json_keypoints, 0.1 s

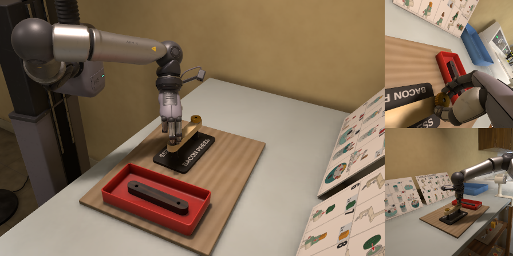R 474 -256 91, 0 0 -100, 33 -95 0, 22, tips 12 22 104, 20 57 105, 5 57 105, -9 36 47. Base. Camera 682 -906 559, -21 81 -54, 97 26 3
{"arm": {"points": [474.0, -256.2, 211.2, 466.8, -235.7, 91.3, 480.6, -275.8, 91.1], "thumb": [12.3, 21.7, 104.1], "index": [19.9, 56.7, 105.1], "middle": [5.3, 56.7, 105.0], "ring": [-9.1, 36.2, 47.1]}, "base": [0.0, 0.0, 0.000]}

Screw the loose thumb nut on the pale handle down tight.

{"arm": {"points": [472.8, -254.7, 211.4, 474.2, -241.4, 91.3, 472.5, -268.4, 91.4], "thumb": [13.6, 33.3, 101.0], "index": [18.8, 50.6, 103.7], "middle": [5.7, 49.8, 102.1], "ring": [-9.1, 36.3, 47.1]}, "base": [0.0, 0.1, 0.000]}
